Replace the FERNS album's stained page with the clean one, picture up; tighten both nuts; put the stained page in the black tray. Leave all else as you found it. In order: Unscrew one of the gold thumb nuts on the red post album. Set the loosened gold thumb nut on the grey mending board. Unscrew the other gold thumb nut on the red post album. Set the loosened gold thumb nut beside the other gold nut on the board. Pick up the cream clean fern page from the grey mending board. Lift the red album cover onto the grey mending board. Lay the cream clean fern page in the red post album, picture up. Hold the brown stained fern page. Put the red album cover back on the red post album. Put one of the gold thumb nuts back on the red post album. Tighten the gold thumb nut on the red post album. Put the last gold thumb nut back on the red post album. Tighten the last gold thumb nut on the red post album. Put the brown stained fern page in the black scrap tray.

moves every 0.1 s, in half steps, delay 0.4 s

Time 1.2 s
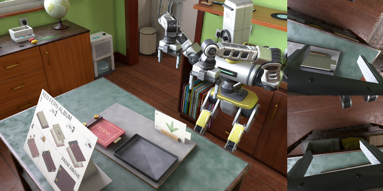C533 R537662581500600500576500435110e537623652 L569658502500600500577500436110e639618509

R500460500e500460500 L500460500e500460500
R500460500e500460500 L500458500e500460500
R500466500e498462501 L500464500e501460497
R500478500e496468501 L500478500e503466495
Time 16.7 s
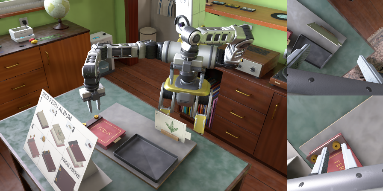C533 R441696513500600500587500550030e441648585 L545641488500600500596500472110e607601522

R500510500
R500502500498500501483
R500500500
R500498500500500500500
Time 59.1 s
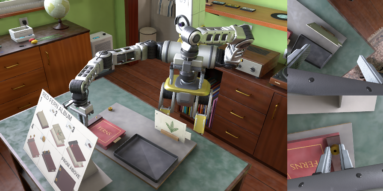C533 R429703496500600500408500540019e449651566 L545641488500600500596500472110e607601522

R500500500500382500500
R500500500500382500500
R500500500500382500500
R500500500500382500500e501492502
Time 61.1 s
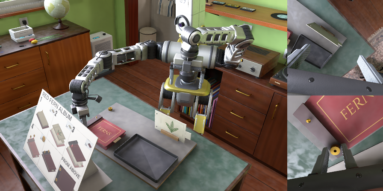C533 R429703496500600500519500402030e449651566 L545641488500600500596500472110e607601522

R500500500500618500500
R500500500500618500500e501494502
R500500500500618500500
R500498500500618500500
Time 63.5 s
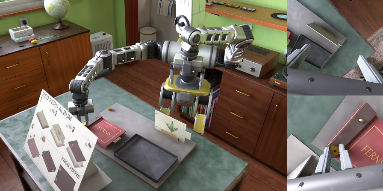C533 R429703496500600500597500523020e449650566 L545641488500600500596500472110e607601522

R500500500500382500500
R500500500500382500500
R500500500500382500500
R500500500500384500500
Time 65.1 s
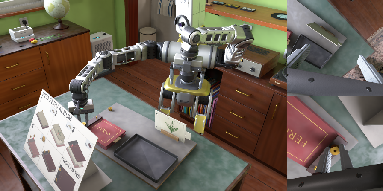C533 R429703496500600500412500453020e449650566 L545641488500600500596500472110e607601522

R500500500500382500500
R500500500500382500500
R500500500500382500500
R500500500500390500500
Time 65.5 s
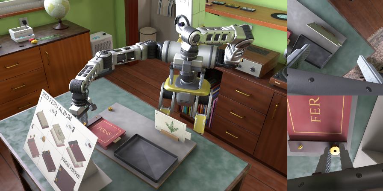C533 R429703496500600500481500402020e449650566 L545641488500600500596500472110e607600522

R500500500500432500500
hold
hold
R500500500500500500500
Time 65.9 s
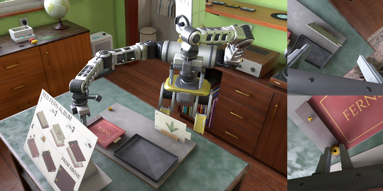C533 R429703496500600500564500423020e449650566 L545641488500600500596500472110e607600522

R500500500500500500510
hold
hold
hold
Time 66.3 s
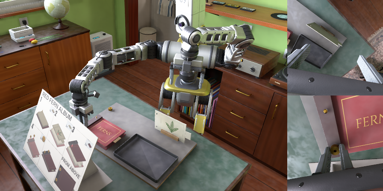C533 R429703496500600500578500437020e449651566 L545641488500600500596500472110e607600522

R500500500500508500500
R500500500500550500500
R500500500500594500500
R500500500500612500500
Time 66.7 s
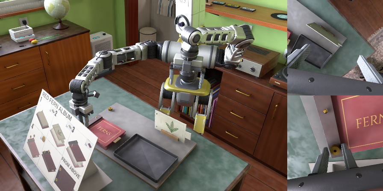C533 R429703496500600500578500437030e449651566 L545641488500600500596500472110e607600522

R500500500500616500500
R500500500500618500500
R500500500500618500500
R500500500500618500500e501494504
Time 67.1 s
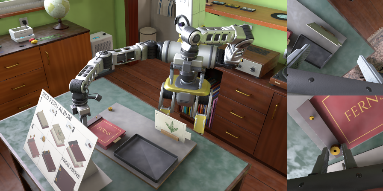C533 R429703496500600500530500405030e449651566 L545641488500600500596500472110e607600522

R500500500500618500500
R500498500500618500500
R502500499500618500500
R500500500498616501500
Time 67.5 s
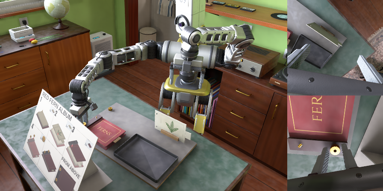C533 R429703496500600500444500417030e449650566 L545641488500600500596500472110e607601522

R500500500498616501500
R500500500500618500500
R500500500500618500500
R500500500500618500500
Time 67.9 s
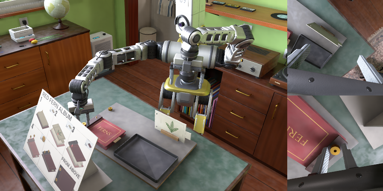C533 R430703496500600500400500492030e449650566 L545641488500600500596500472110e607601522

R500500500500618500500
R500500500500618500500
R500500500500616500500e501494502
R501500502500616500500
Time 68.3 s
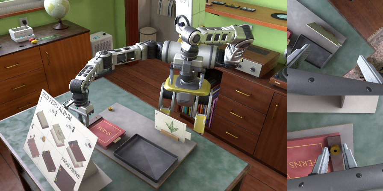C533 R429703496500600500432500573030e449650566 L545641488500600500596500472110e607601522

R500498500500618500500
R500500500499618498500
R500502500499618498500
R500500500500618500500
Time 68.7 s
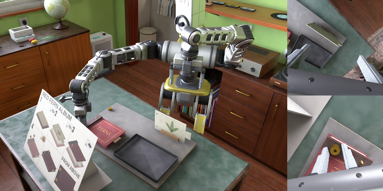C533 R430703497500600500514500599030e449650566 L545641488500600500596500472110e607601522

R500500500500608500486
R500500500500566500500
R500500500502524499500
hold
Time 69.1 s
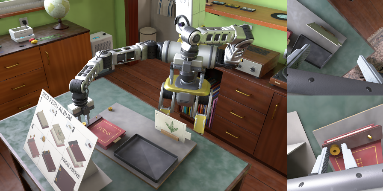C533 R429703497500600500586500551030e449650566 L545641488500600500596500472110e607601522

R500500500500492500500
R500500500500450500500
R500500500500406500500
R500500500500386500500
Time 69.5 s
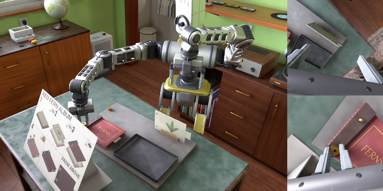C533 R429703496500600500597500523020e449650566 L545641488500600500596500472110e607601522

R500500500500382500500
R500500500500382500500
R500500500500382500500
R500500500500382500500
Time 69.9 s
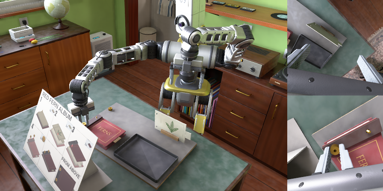C533 R430703496500600500568500573020e449650566 L545641488500600500596500472110e607601522

R500500500500384500500e500494500
R500500500500384500500
R500500500500382500500
R500500500500382500500
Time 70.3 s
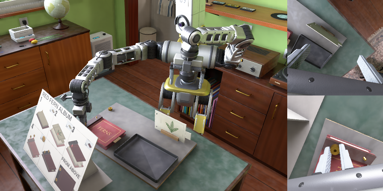C533 R430703496500600500485500599020e449651566 L545641488500600500596500472110e607601522

R500500500500382500500
R500500500500382500500
R500500500500382500500
R500500500500382500500
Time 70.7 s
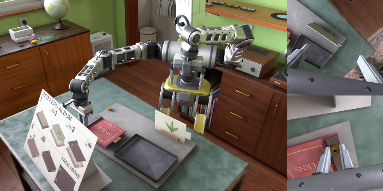C533 R430703497500600500414500550020e449650566 L545641488500600500596500472110e607600522

R500500500500382500500
R500500500500382500500
R500500500500384500500
R500500500500384500500
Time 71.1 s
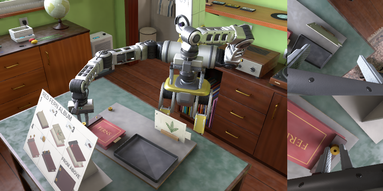C533 R429703497500600500407500464020e449650566 L545641488500600500596500472110e607600522

R500500500500382500500
R500500500500382500500
R500500500500382500500
R500500500500382500500
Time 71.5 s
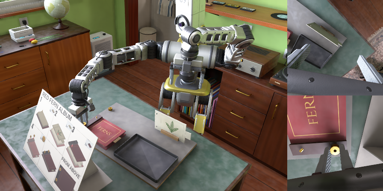C533 R429703497500600500470500405020e449651566 L545641488500600500596500472110e607600522

R500500500500390500510
R500500500500432500500
hold
hold
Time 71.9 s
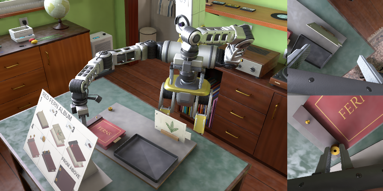C533 R429703496500600500556500417020e449651566 L545641488500600500596500472110e607600522

R500500500500508500500
R500500500500550500500e501492502
R500500500500594500500
R500498500500614500500
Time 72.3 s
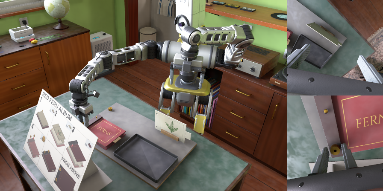C533 R429703496500600500578500437030e449651566 L545641488500600500596500472110e607600522

R500500500500618500500
R500500500500618500500
R500500500500616500500
R500500500500616500500
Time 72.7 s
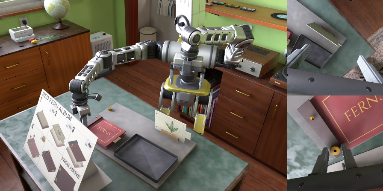C533 R429703496500600500530500405030e449650566 L545641488500600500596500472110e607600522

R500500500500618500500
R500500500500618500500
R500500500500618500500
R500500500500618500500
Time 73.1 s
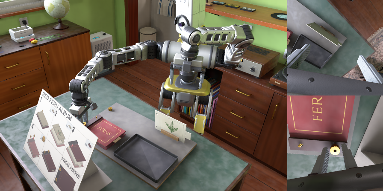C533 R429703496500600500444500417030e449650566 L545641488500600500596500472110e607600522

R500500500500618500500
R500500500500616500500
R500500500500616500500e500492500
R500500500500618500500
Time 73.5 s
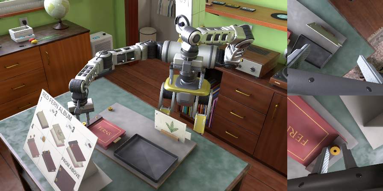C533 R429703496500600500400500492030e449650566 L545641488500600500596500472110e607600522

R500500500500618500500
R500500500500618500500
R500500500500618500500
R500500500500618500500
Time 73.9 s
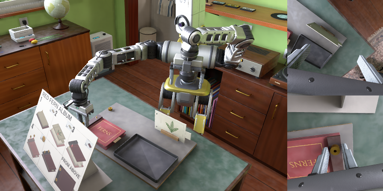C533 R429703496500600500431500573030e449650566 L545642488500600500596500472110e607601522

R500500500502616499500
R500500500502616499500
R500500500500618500500
R500500500500618500500
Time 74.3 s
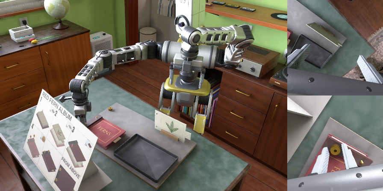C533 R429703496500600500514501599030e449650566 L545641488500600500596500472110e607601522

R500500500500610500500
R500500500500568500500
hold
hold
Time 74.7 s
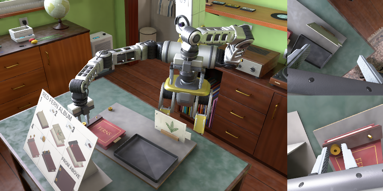C533 R429703496500600500586500551030e449650566 L545641488500600500596500472110e607601522

R500500500500500500500
hold
hold
R500500500500500500486
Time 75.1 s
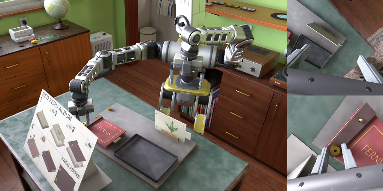C533 R429703496500600500597500523030e449650566 L545641488500600500596500472110e607601522

hold
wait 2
R500500500500492500500
R500500500500450500500
R500500500500406500500
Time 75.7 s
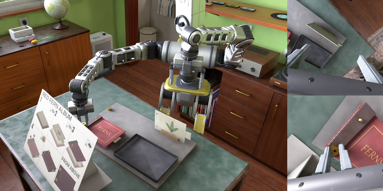C533 R429703496500600500597500523019e449650566 L545641488500600500596500472110e607601522

R500500500500386500500
R500500500500382500500
R500500500500382500500
R500500500500382500500
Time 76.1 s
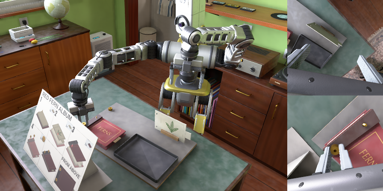C533 R429703496500600500583500556019e449650566 L545641488500600500596500472110e607601522

R500500500500382500500e501492502
R500500500500384500500
R500500500500384500500
R500500500500382500500
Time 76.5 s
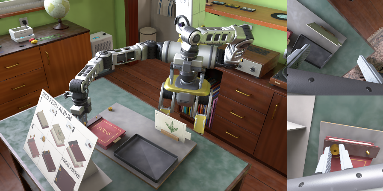C533 R429703496500600500507500600019e449650566 L545641488500600500596500472110e607601522

R500500500500382500500
R500500500500382500500
R500500500500382500500
R500500500500382500500
